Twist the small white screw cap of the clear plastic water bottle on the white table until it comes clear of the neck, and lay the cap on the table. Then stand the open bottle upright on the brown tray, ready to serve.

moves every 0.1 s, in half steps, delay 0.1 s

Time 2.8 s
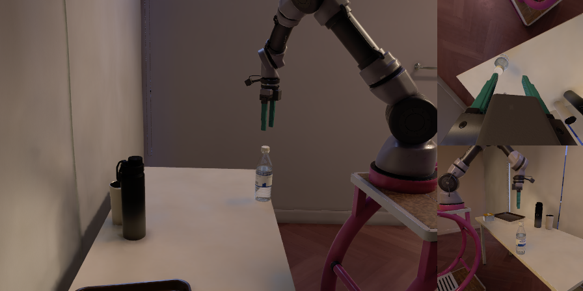C517 R551604660500600499442500418054e568484580

R509546545502560501500
R505538523502540501500
R504522508500522500500
R503508499500508500500
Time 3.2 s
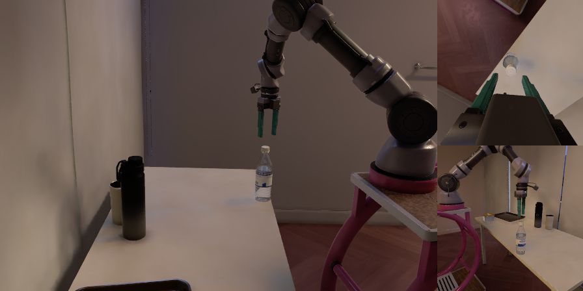C517 R552614668500600500415500448054e557497587

hold
hold
R503496499
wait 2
R503494497
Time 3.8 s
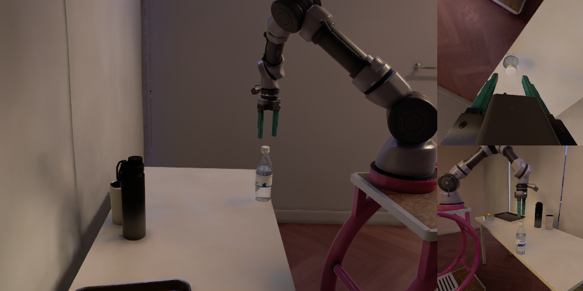C517 R552615668500600500414500448054e557497587

hold
hold
hold
R501508496
R497522495
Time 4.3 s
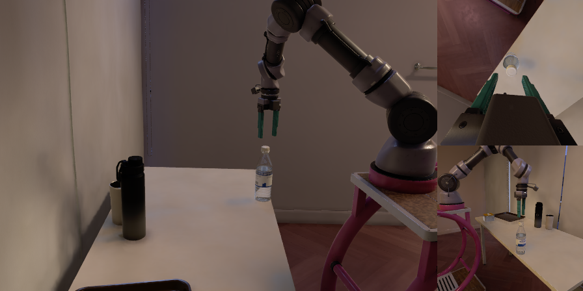C517 R552614668500600500414500448054e557496587

R497538495
R499544497
R501538498
R501528498
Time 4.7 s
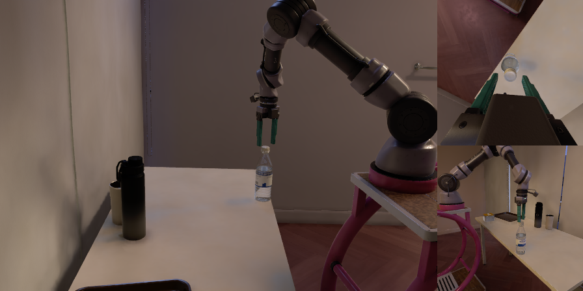C517 R551624667500600500414500449054e554502590

R501514496
hold
R503496499
R502496501500500500460
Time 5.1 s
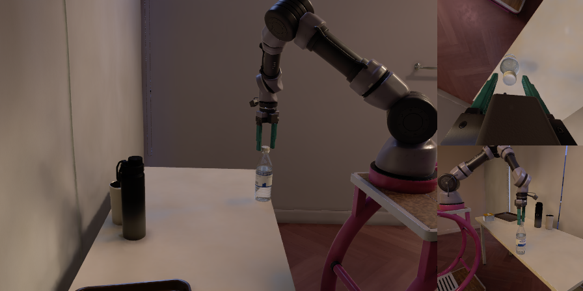C517 R551626667500600500414500448054e553503590

R503496499500500500460
R503496499500500500460
R503496499500500500460
R503498499502500501490
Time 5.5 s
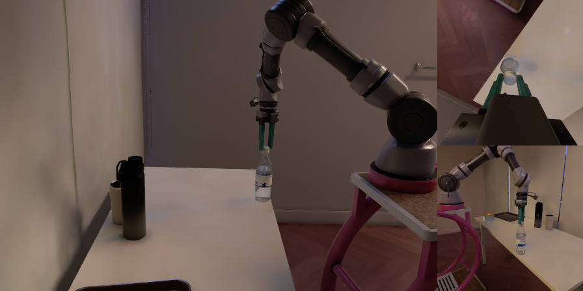C517 R551626667500600499414500448030e553503590

R503498499502500501490
R503498499500500500490
hold
hold
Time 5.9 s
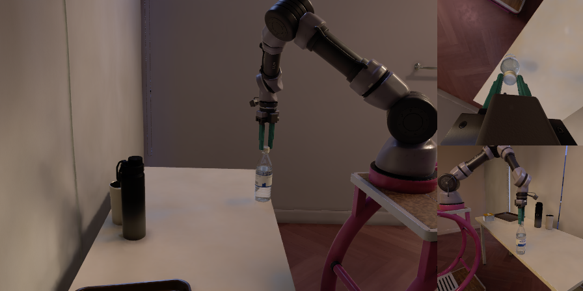C517 R551626667500600500414500448030e553503590

hold
hold
hold
R503506499
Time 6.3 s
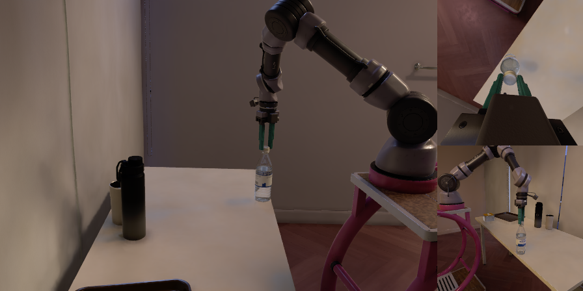C517 R551626667500600500414500448030e553503590

R503514499
R503518499500488500500
R503520499500476500500
R503520499502460501500
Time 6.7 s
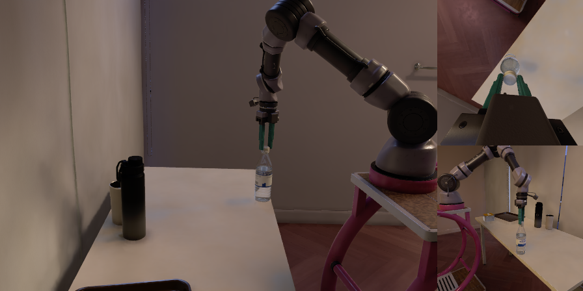C517 R551626667500600499419500442030e554502591

R501522498502448501500
R501522498500444500500
R503522499500442500500e522490528
R501522496500440500500
